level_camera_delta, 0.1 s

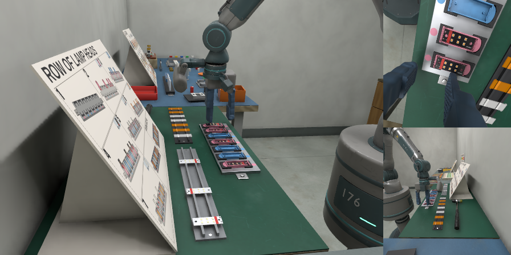R 70 280 836, 0 99 14, -99 1 -14, 49. Base. Camera 310, 1 35 94, 100 -2 0

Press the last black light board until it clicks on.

R500499499 B500500500
